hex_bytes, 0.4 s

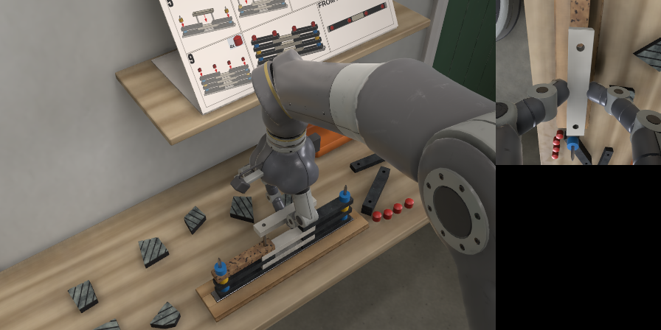R 26 698 560, -1 100 2, -55 -2 84, 15, tips 0 -21 174, 30 105 171, 0 17 177, -30 105 171. Base. Camera 847, -4 72 70, 100 6 0

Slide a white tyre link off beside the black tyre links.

68D81C6C3800800759FF98008008008007D08178008008008007C2818800800800
